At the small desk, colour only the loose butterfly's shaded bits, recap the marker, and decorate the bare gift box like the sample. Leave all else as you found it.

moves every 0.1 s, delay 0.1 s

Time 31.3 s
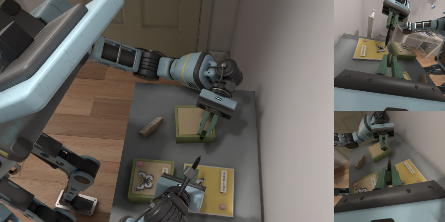C554 R519725367532549581594496465013e441738297 L528734397459526413409491540013e486747478

R499495511
R500498503502499499500
hold
hold
R503504507
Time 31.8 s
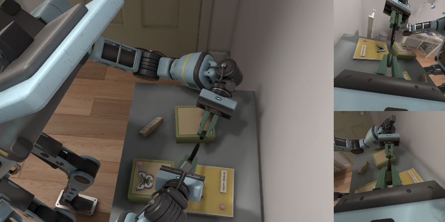C554 R519723373531541586595493469013e441740300 L528734397459526413409491540013e486747478

R505507513
R505508515
R505507512
R505506511
R504505511
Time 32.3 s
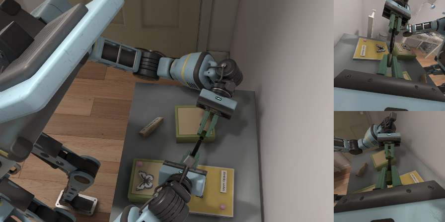C554 R521726378531541586595494469013e443741303 L528734397459526413409491540013e486747478

R504505511
R504505511
R504505511
R504505511
R505507513
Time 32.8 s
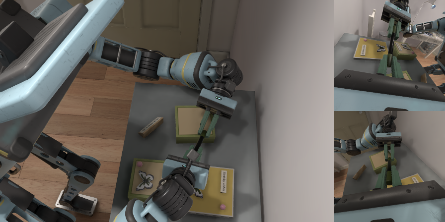C554 R523728383531542585595493469013e445741307 L529734398459527413409491540013e486747478

R505507515
R504507513
R502505510
R499503504
R497500498
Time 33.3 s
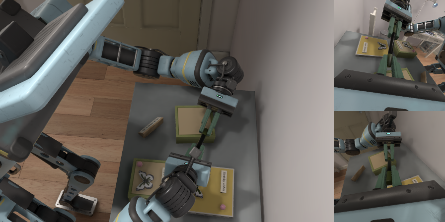C554 R524729385531541586595493469013e446741308 L530735400460528413409490539013e486746479

R496498494
R496497492
R497498495
R499498497
R500499499
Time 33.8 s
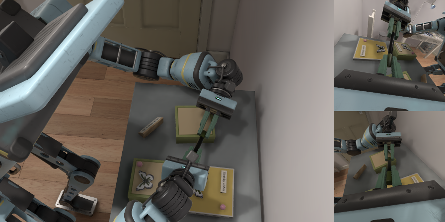C554 R523728382531541586595493469013e444741306 L528734397459526413409491540013e486747478

hold
R500500499
R497496493
R494493486
R493492483
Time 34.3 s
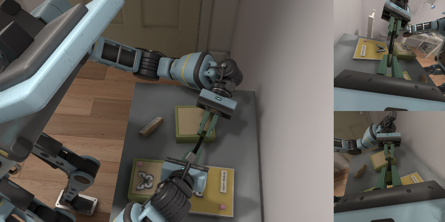C554 R522726380531541586595493469013e444741305 L528734397459526413409491540013e486747478

R495494486
R499499498
R504504509
R506507514
R505506514
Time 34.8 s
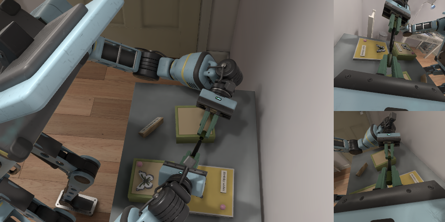C554 R521726378531541586595494469013e443740302 L528734397459526413409491540013e486747478

R505506513
R505506513
R505506513
R505507513
R505508515
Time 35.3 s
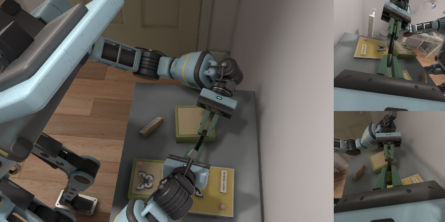C554 R524728384531541586595493469013e445741306 L529734398459527413409490540013e486747479

R505508517
R504507516
Re502505511
hold
hold
